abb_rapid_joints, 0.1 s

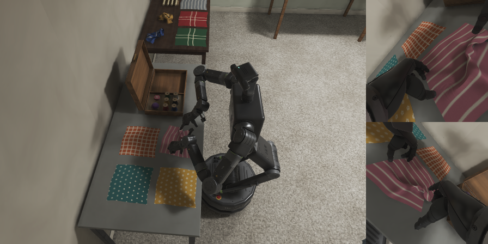R joints 72 38 -95 134 32 -85 84, 349 -67 869, -3 -1 -100, 97 26 -3, 72, tips 15 -12 123, 15 105 124, 6 44 75, -10 40 66, -21 39 60. L joints 37 38 -54 120 26 -80 47, 424 115 831, -2 0 -100, -97 26 2, 48, tips 15 -11 126, 22 -85 127, 5 -63 119, -10 -41 66, -22 -39 59. Torso joints 294. Base. Camera 285 1045 2336, 6 -62 -78, -100 -7 -2
T_ROB_R: MoveAbsJ [72.4,38.0,-94.7,134.2,31.7,-84.8,84.0], vmax, fine, tool0;
T_ROB_R: g_MoveTo 71.5;
T_ROB_R: Set_thumb [15.0,-11.9,123.1];
T_ROB_R: Set_index [15.4,105.5,123.8];
T_ROB_R: Set_middle [6.2,43.7,74.5];
T_ROB_R: Set_ring [-10.0,40.2,65.9];
T_ROB_R: Set_little [-21.3,39.2,59.7];
T_ROB_L: MoveAbsJ [37.4,38.3,-54.5,120.4,25.9,-80.5,47.3], vmax, fine, tool0;
T_ROB_L: g_MoveTo 47.7;
T_ROB_L: Set_thumb [14.9,-11.1,125.9];
T_ROB_L: Set_index [22.0,-84.6,127.1];
T_ROB_L: Set_middle [5.3,-62.8,118.5];
T_ROB_L: Set_ring [-10.2,-40.5,65.7];
T_ROB_L: Set_little [-21.8,-39.2,59.4];
Set_torso [294.4];
Set_base [0.0,0.0,0.0];

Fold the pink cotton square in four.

T_ROB_R: g_MoveTo 71.4;
T_ROB_R: Set_thumb [14.7,-11.9,123.4];
T_ROB_R: Set_index [15.6,105.4,124.1];
T_ROB_R: Set_middle [5.7,43.4,74.1];
T_ROB_R: Set_ring [-10.1,40.4,65.1];
T_ROB_R: Set_little [-21.1,39.3,59.8];
T_ROB_L: g_MoveTo 69.3;
T_ROB_L: Set_thumb [14.9,11.9,122.9];
T_ROB_L: Set_index [16.0,-105.6,124.1];
T_ROB_L: Set_middle [6.3,-43.8,74.5];
T_ROB_L: Set_ring [-10.2,-40.5,65.8];
T_ROB_L: Set_little [-21.5,-39.2,59.5];
